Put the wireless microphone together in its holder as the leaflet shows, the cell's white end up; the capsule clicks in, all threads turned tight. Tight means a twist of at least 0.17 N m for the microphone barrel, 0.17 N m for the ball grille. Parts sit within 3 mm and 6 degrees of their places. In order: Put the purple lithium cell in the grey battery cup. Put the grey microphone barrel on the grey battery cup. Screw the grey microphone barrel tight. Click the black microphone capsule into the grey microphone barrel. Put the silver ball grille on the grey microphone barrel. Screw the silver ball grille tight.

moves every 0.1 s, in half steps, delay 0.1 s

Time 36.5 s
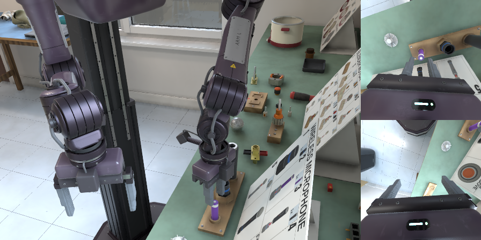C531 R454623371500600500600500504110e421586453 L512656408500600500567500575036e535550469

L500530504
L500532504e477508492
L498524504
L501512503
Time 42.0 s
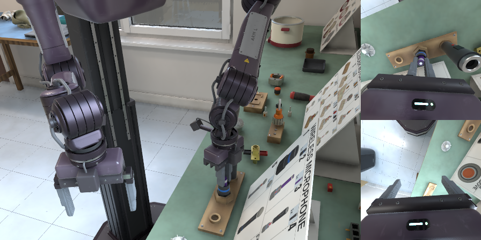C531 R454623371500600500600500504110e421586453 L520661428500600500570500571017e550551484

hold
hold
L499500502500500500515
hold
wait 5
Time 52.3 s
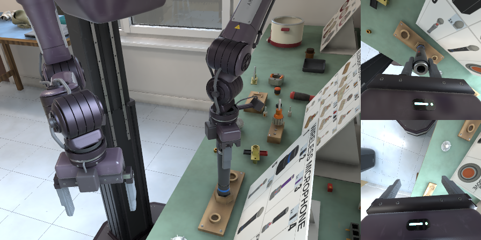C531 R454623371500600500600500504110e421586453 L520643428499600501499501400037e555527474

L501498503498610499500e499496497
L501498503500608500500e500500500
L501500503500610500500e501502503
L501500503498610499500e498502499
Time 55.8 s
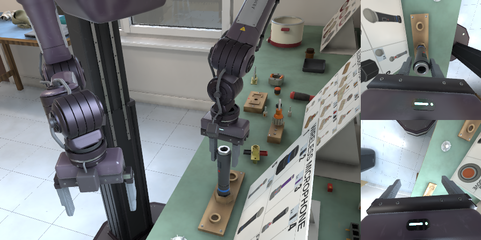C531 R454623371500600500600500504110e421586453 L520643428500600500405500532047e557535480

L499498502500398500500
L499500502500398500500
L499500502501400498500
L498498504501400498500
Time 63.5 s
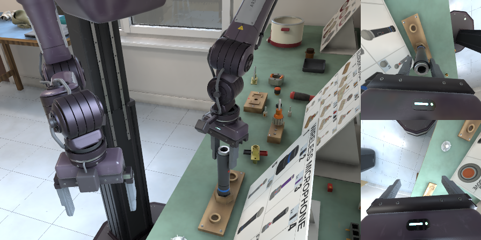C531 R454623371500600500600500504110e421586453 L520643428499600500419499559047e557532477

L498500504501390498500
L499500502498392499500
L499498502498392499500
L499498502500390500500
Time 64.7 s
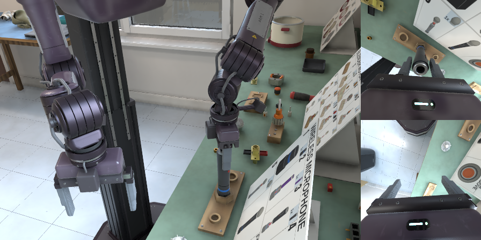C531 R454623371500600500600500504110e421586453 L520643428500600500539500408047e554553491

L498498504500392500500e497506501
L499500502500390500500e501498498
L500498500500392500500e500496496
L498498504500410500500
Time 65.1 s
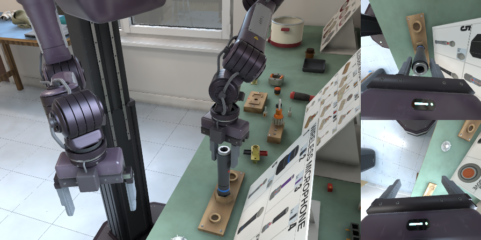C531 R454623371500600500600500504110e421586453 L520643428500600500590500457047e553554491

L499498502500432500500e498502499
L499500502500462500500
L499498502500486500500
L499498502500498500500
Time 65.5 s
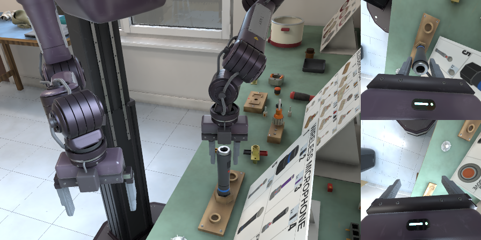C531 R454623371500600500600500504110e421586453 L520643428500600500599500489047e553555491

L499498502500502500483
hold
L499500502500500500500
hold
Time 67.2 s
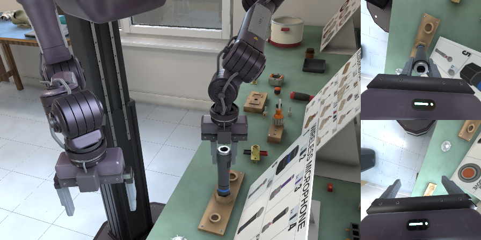C531 R454623371500600500600500504110e421586453 L520643428500600500599500489037e553555491

L500500504500554500500
L501500503500578500500
L499500502500594500500e509472480
L499500502500600500500
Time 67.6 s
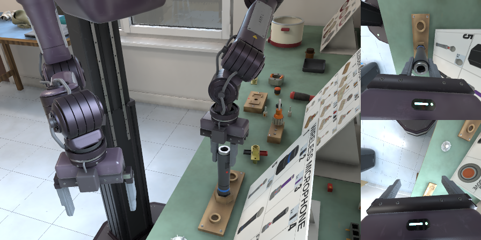C531 R454623371500600500600500504110e421586453 L520643428500600500579500438037e555551489

L499500502500600500500
L500500504500600500500
L500500504500602500500
L501500503500602500500
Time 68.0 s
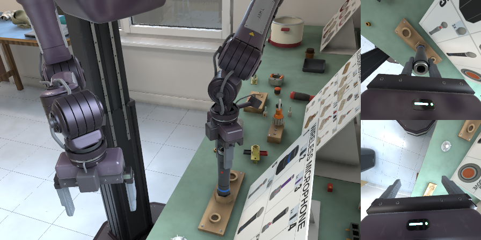C531 R454623371500600500600500504110e421586453 L520643428499600500504500400037e556545486

L501500503501602498500
L499500502501602498500e500466476
L501500503500600500500
L501500503500600500500
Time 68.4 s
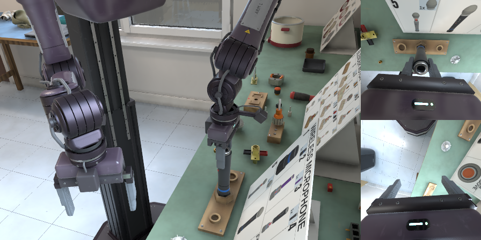C531 R454623371500600500600500504110e421586453 L520643428499600500433500426037e557539482

L499500502498602499500
L499500502498602499500
L499500502500602500500
L499500502500602500500e491464472
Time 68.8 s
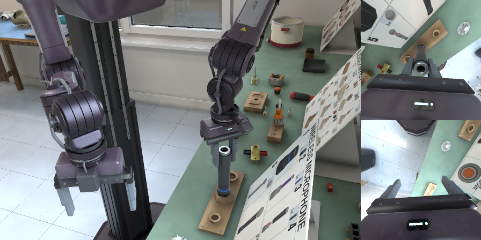C531 R454623371500600500600500504110e421586453 L520644428499600500401499485037e557532478

L499500502498600499500
L499500502498600499500
L500500500500602500500e492486488
L500500500500602500500e498502499
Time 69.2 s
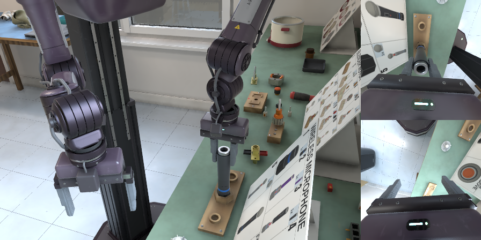C531 R454623371500600500600500504110e421586453 L520644428500600500418499558037e555526473

L499500502498600499500e498506499
L499500502498600499500e500502500
L499500502500598500500e498504499
L499500502500584500500
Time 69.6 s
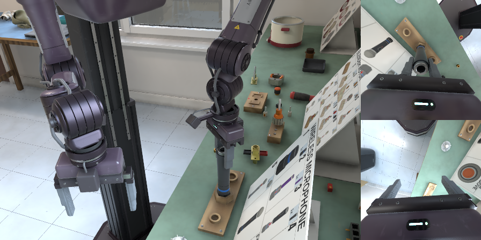C531 R454623371500600500600500504110e421586453 L520644428500600500481500598037e555526474

L499500502500566500500
L499500502500538500500
hold
hold
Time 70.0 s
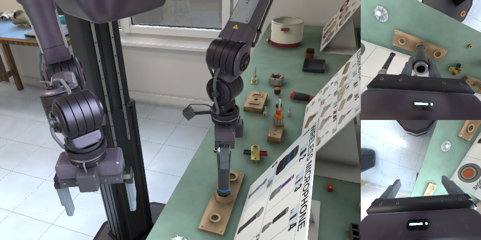C531 R454623371500600500600500504110e421586453 L520644428500600500512500599037e554524472

L499500502500500500510
hold
hold
hold
L499498502498496499500
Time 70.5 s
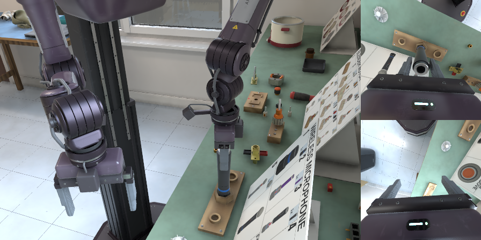C531 R454623371500600500600500504110e421586453 L520644428500600501512499599047e554524472

L501498503498474499500
L500498504500448500500
L500498504500422500500
L499500502500406500500
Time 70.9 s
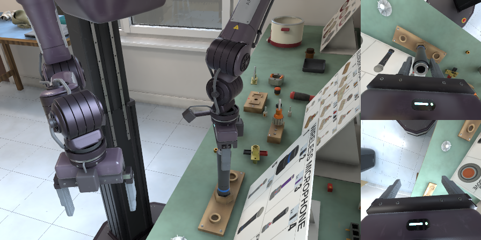C531 R454623371500600500600500504110e421586453 L520644428500600500484500599047e555528474

L499500502500400500500
L501500503500398500500
L499498502500398500500
L499498502500398500500
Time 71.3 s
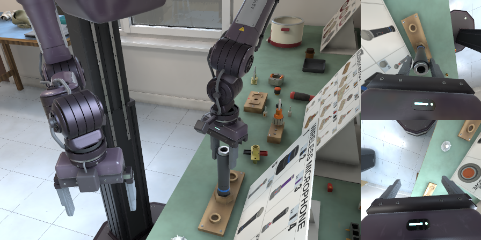C531 R454623371500600500600500504110e421586453 L520644428500600500420500560047e557535479

L499500502500400500500
L501500503500400500500
L499498502501398498500
L498498504501398498500
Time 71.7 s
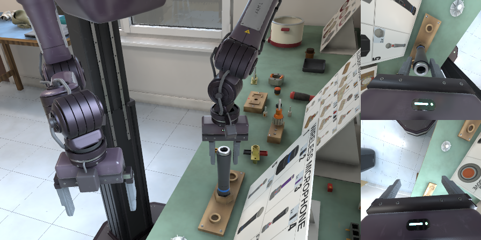C531 R454623371500600500600500504110e421586453 L520644428500600500403500477047e557542484

L498500504498398499500
L501500503498398499500
L499500502500398500500
L499500502500398500500
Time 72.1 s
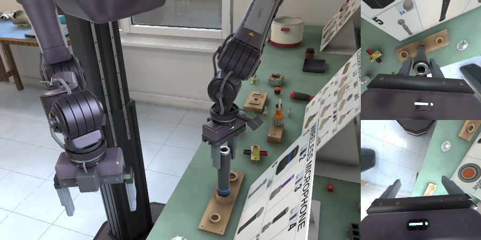C531 R454623371500600500600500504110e421586453 L520644428500600500439500421047e556548488

L499498502500400500500
L499498502500398500500
L499500502500398500500
L499500502500398500500e491514505
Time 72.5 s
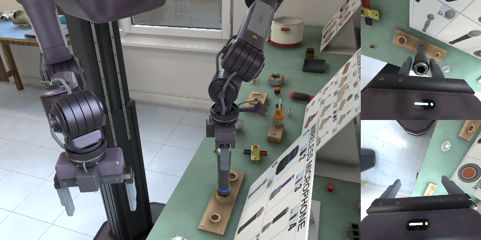C531 R454623371500600500600500504110e421586453 L520644428500600500521500402047e553554491

L498498504500398500500e497502497
L499498502500398500500e497502497
L499498502500398500500e497500497
L499498502500402500500e500496496
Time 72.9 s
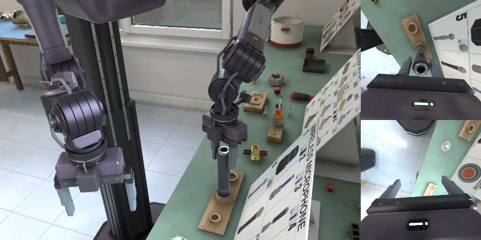C531 R454623371500600500600500504110e421586453 L520644428500600500578500438047e553555492

L499498502500416500500e501496494
L499500502500436500500
L499498502500464500500
L499498502500488500500
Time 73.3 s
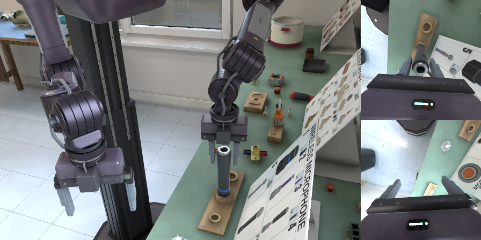C531 R454623371500600500600500504110e421586453 L520644428500600500599500489047e553555492

hold
L498500504500500500483
hold
hold
hold
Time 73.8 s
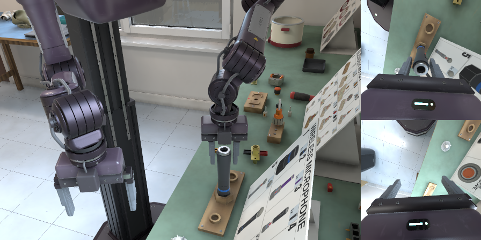C531 R454623371500600500600500504110e421586453 L520644428500600500600500492047e553555492

hold
hold
hold
hold
L501498503500526500500
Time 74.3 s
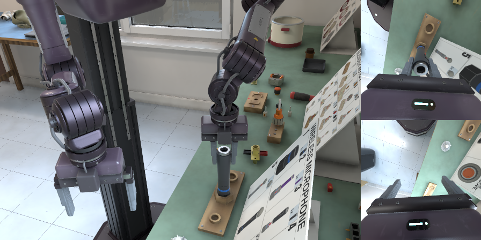C531 R454623371500600500600500504110e421586453 L520644428500600500600500492037e553555492

L501498503500556500490
L499498502500580500500
L499498502500596500500
L499498502500602500500e509470480
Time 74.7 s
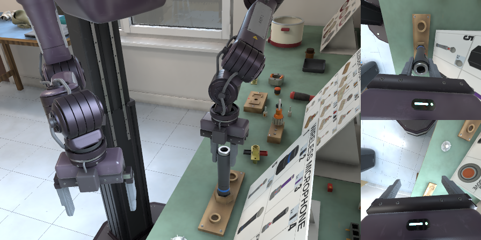C531 R454623371500600500600500504110e421586453 L520644428500600500573500432037e554552490

L499500502500604500500
L499500502500604500500
L499498502500604500500
L499498502500604500500
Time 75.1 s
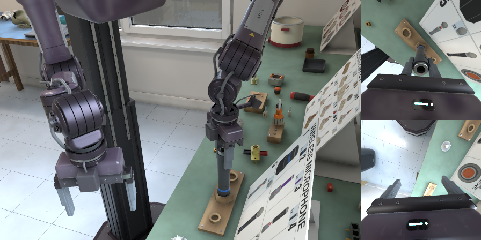C531 R454623371500600500600500504110e421586453 L520644428500600500503500400037e556546486

L501498503500604500500e505468480
L501500503498604499500
L499500502498604499500
L499498502500604500500
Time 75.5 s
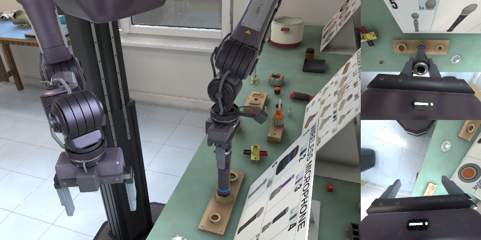C531 R454623371500600500600500504110e421586453 L520644428500600500438500421037e557539482

L499498502500604500500e496466474
L499498502500604500500
L499498502500604500500
L499498502498604499500
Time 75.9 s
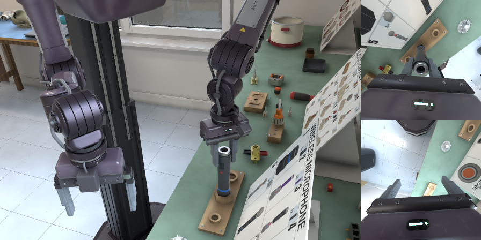C531 R454623371500600500600500504110e421586453 L520644428500600501401500489037e556532477

L501498503500604500500
L501498503500604500500
L501498503500602500500e494486489
L499498502500604500500e497500497
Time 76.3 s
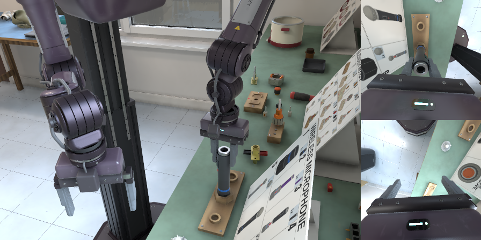C531 R454623371500600500600500504110e421586453 L520644428500600500422500563037e555526473

L499498502500602500500e500498500
L501498503500590500500e497498497
L501498503500576500500
L499498502500560500500
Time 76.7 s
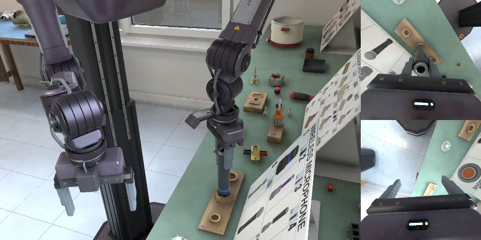C531 R454623371500600500600500504110e421586453 L520644428500600500478500598038e555525473

L499498502500548500500
L499498502500540500500
L499500502500528500500
L498500504500516500500
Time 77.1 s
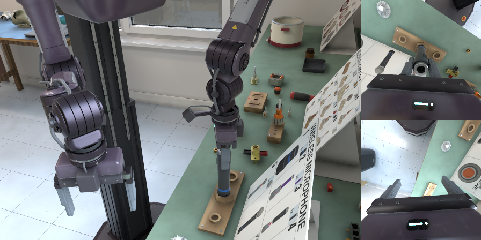C531 R454623371500600500600500504110e421586453 L520644428500600500505500600038e553523471

hold
L501500503
hold
L501500503500504500513
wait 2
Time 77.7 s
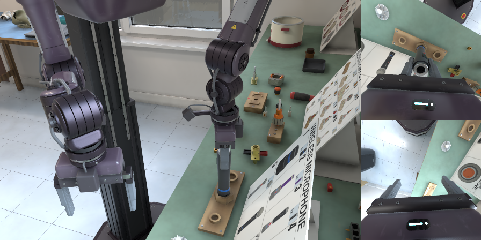C531 R454623371500600500600500504110e421586453 L520644428500600500507500600037e553523471

hold
hold
hold
hold
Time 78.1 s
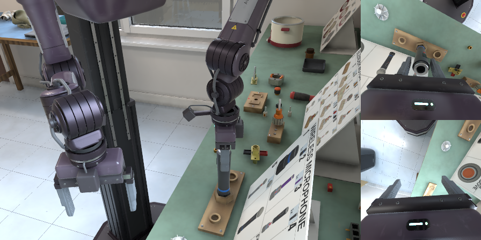C531 R454623371500600500600500504110e421586453 L520644428500600500509500600051e553523471

hold
L499478502500484500500
L500458504500466500500
L507436514500440500500
L513428530500416500500
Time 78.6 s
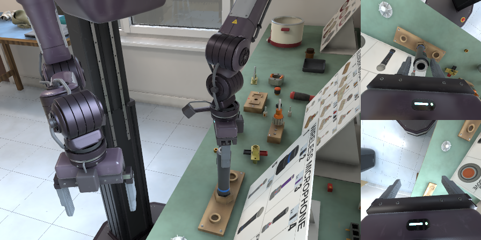C531 R454623371500600500600500504110e421586453 L520638429500600500490500600051e557519474

L529452557500408500500
L541484584500410500500
L547504596500412500500
L547508596500414500500
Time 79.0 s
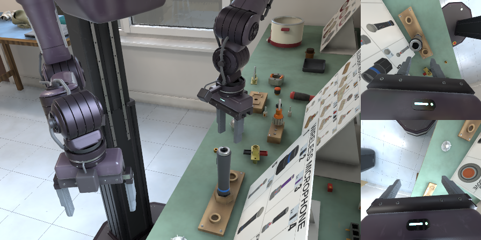C531 R454623371500600500600500504110e421586453 L527630442500600500430500571051e568520492

L547508596502416501500
L545508595502416501500e525504601
L545510595500416500500e516502606
L545510595501418498497e510500610
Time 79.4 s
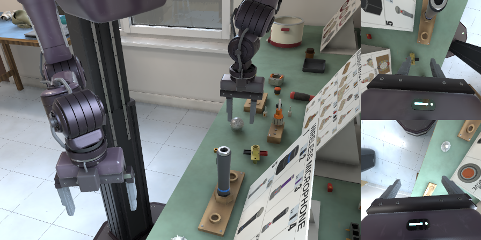C531 R455623371500600500600500504110e421586453 L538632463499600500401499514051e574521517

L545508595500418500500
L545508595500416500500
L546508593500416500500
L546508593502416501500
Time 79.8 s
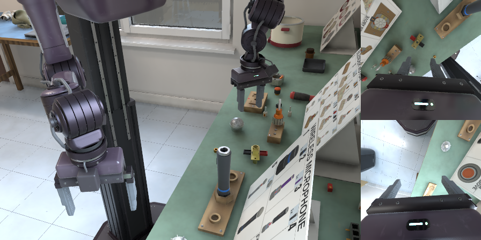C531 R455623372500600500600500504110e421586453 L548634484499600500413499451048e572520543

L544508592503418499500
L544508592501418498500
L544508592500416500500
L544506592500416500500
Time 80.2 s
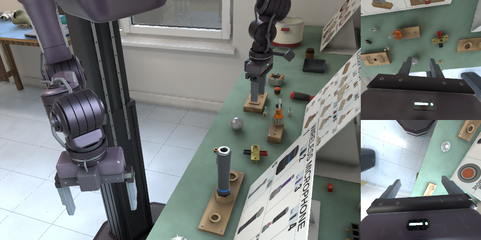C531 R455623372500600500600500504110e421586453 L558636504499600500459500409048e563517564

L546506593501418498500
L547508591501418498500
L544508592500416500500
L545506590500418500497
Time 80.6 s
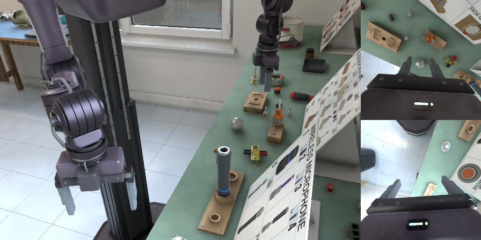C531 R455623372500600500600500504110e421586453 L569638525500600500522500403048e553513576

L544508592502418501500
L544508592502416501497
L544506592501416498500e480496520
L544506592501418498500e485500515
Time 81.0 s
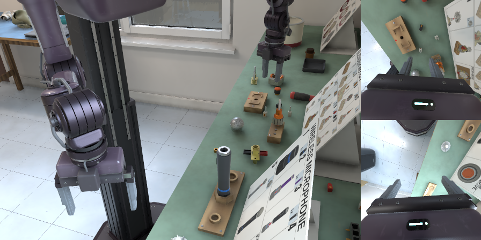C531 R455623372500600500600500504110e421586453 L579640545499600500576501436045e548511581

L544506592500416500500e497500503
L544508592500414500500e506496492
L543518589503410499500e522502481
L541530584503410499500e535514470
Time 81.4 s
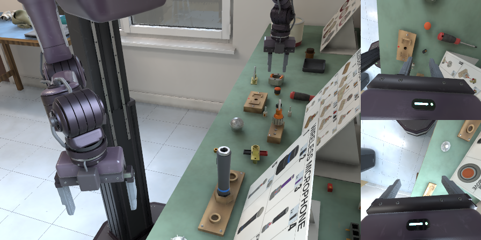C531 R455623372500600500600500504110e421586453 L590643568499600500600501504045e549511579

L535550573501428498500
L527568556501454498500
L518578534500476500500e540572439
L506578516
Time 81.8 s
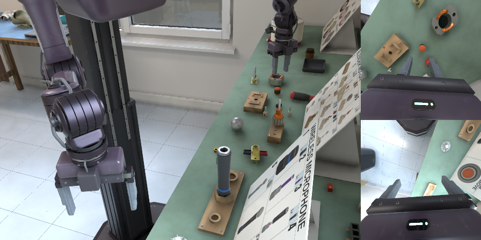C531 R455623372500600500600500504110e421586453 L597654580499600500591500541045e559520568

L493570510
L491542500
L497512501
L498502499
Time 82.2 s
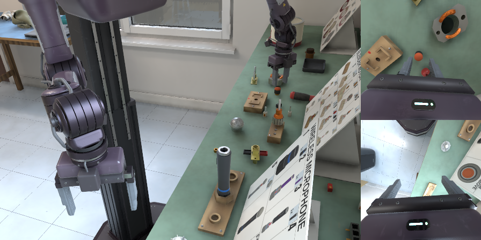C531 R455623372500600500600500504110e421586453 L597667582499600500590501543045e560531563

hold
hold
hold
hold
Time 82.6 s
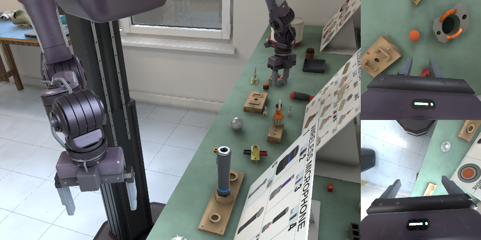C531 R455623372500600500600500504110e421586453 L597667582499600500590501543045e560531563

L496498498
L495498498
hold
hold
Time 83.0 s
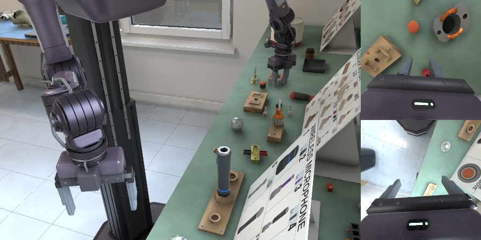C531 R455623372500600500600500504110e421586453 L597667581499600500590501543045e560531563

hold
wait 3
L491498505500506500500
L486498511500512500500
L479496521501520498500
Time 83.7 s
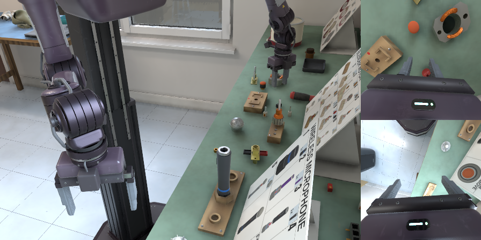C531 R455623372500600500600500504110e421586453 L596667582499600500592501540045e560531563

L474496528499528497500
L471496531500532500500
L469498530500532500500
L469498530500532500500
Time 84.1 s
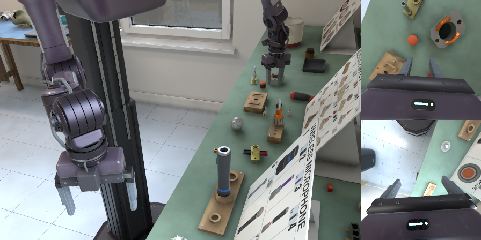C531 R455623372500600500600500504110e421586453 L591666588500600500598500520045e559530565

L471498531500532500500
L474498528498530499500
L476498524500524500500e491502511
L481498518500518500500
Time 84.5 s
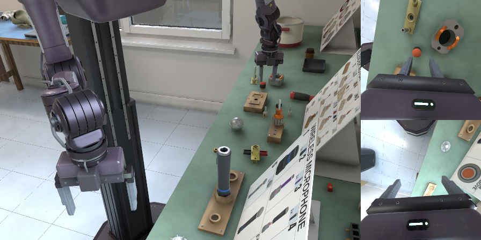C531 R455623372500600500600500504110e421586453 L585667594500600500600500496045e558530567

L488496512500510500500
L494498504500504500500
L496498500
hold
